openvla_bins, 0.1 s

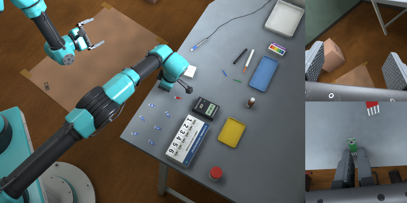R 50 -69 1419, -23 37 90, -35 83 -43, 9. L -251 -305 1391, 77 -48 42, 40 88 27, 94. Camera 1244, 0 -46 -89

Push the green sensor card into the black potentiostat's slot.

128 128 128 128 126 123 17 128 128 128 128 128 128 255
